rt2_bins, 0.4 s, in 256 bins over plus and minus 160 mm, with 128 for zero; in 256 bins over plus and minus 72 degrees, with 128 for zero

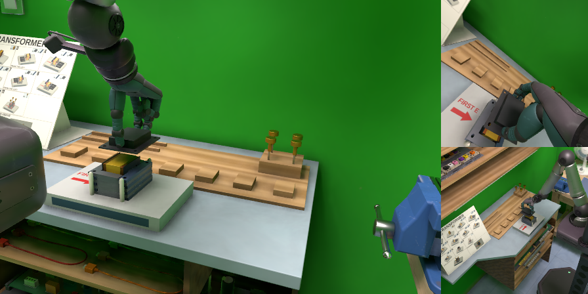R 472 25 133, 0 -1 -100, 100 3 0, 63, tips 15 7 124, 24 85 125, 7 85 125, -10 42 56, -22 42 51. Base. Camera -103 -341 361, 89 29 -34, 33 -94 6

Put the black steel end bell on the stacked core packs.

0 121 130 115 128 128 128 127 128 128 128 128 128 128 128 128 128 128 128 128 128 128 128 128 128 128
